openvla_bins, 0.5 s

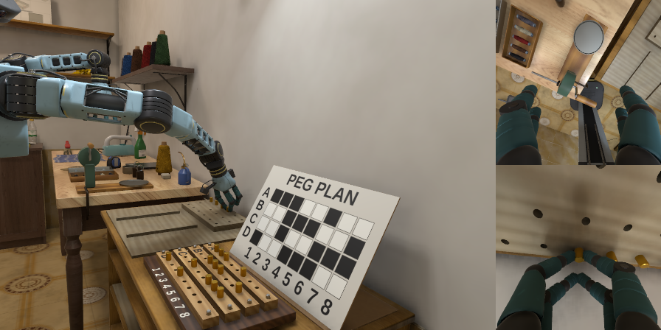R -58 145 1233, 30 86 42, -65 -14 75, 7, tips 18 -11 130, 19 13 130, -19 4 128, -19 -7 129. L -573 -182 1326, -4 99 15, 84 12 -54, 112, tips 19 66 131, 19 -66 131, -19 -66 131, -19 66 131. Base. Camera 383, 4 -99 -15

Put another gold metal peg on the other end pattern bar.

129 104 123 128 129 128 0 128 128 128 128 128 128 128 128 128 128 128 128 128 128 128 128 128 128 255 128 128 128 128 128 128 128 128 128 128 128 128 128 128 128
